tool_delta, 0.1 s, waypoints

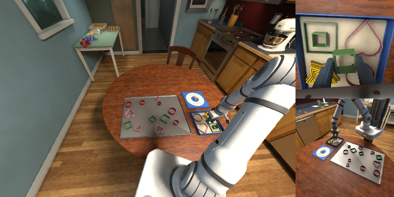R 486 686 375, 0 100 0, -98 0 -20, 38. Base. Camera 1517, 0 75 66, 100 0 0

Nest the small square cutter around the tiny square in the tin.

R516476504501501506496 B500500500
